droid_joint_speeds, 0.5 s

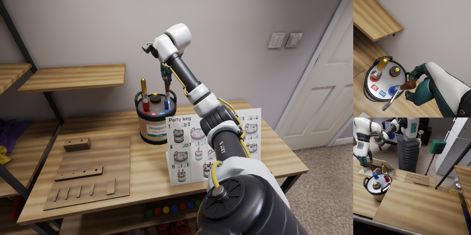R joints 42 59 84 35 -95 25, 467 -635 352, -2 -1 -100, 78 -63 -1, 31, tips 15 24 124, 24 70 125, 6 70 125, -10 40 64, -21 39 57. Torso joints 366. Base. Head -56 38. Camera 52 -78 699, 42 -65 -63, -83 -56 2

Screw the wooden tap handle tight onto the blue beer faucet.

[0.58, -0.07, -0.73, 0.65, -0.19, -1.82, 0.76, 0.002, 0.015, -0.001, -0.002, -0.005, 0.001, 0.000, -0.010, -0.001, 0.000, 0.002, -0.001, 0.001, 0.000, -0.003, 0.000, 0.000, 0.000, 0.000, 0.00, 0.00]
